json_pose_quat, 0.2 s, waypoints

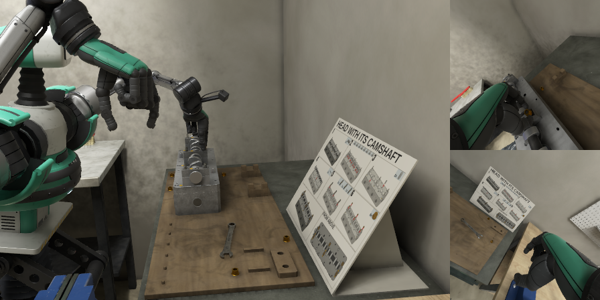R 348 -347 1215, 0 0 -100, 100 1 0, 30, tips 15 16 125, 15 78 126, 6 44 74, -10 40 66, -22 39 59. L 463 279 1013, 3 4 -100, -16 -99 -4, 8, tips 15 -31 125, 16 -63 126, 7 -44 70, -10 -40 63, -22 -41 57. Base. Camera 466 -1036 1341, 5 97 -26, 100 -6 -5
{"right": {"position": [0.348, -0.347, 1.215], "rotation": [0.002, 0.704, 0.710, -0.001], "gripper": 0.030, "thumb": [0.015, 0.016, 0.125], "index": [0.015, 0.078, 0.126], "middle": [0.006, 0.044, 0.074], "ring": [-0.010, 0.040, 0.066], "little": [-0.022, 0.039, 0.059]}, "left": {"position": [0.463, 0.279, 1.013], "rotation": [0.019, -0.997, 0.079, -0.016], "gripper": 0.008, "thumb": [0.015, -0.031, 0.125], "index": [0.016, -0.063, 0.126], "middle": [0.007, -0.044, 0.070], "ring": [-0.010, -0.040, 0.063], "little": [-0.022, -0.041, 0.057]}, "base": [0.000, 0.000, 0.000]}

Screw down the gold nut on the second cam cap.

{"right": {"rotation": [0.001, 0.704, 0.710, -0.001], "little": [-0.021, 0.039, 0.060]}, "left": {"position": [0.461, 0.279, 1.014], "rotation": [0.026, -0.998, -0.056, 0.000], "index": [0.015, -0.063, 0.126], "middle": [0.006, -0.045, 0.072], "ring": [-0.010, -0.040, 0.064], "little": [-0.022, -0.041, 0.058]}}
